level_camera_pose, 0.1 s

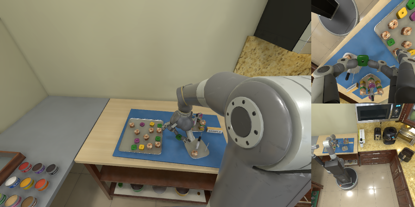R 131 592 448, -1 100 0, -64 -1 77, 25, tips 0 -26 158, 30 100 174, 0 22 161, -30 100 173. Base. Head -2 39. Camera 754, 0 62 78, 100 0 0
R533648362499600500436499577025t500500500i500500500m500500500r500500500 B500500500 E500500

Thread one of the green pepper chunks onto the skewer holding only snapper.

R546650360500600500428500569010t500503499i500500499m500495498r500501500
